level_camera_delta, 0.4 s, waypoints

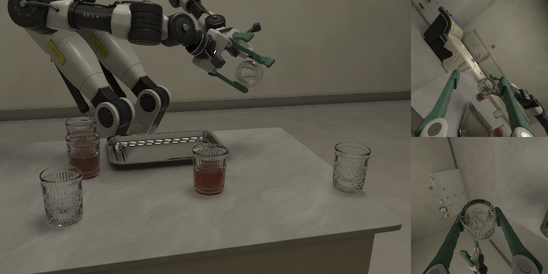R 125 247 1210, 78 49 40, -47 87 -15, 72. L 173 218 1433, 39 1 -92, -64 -71 -27, 100. Camera 468, 1 34 94, 100 -2 0

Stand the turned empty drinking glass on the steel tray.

R502484502532513507486 L453504435478492512500
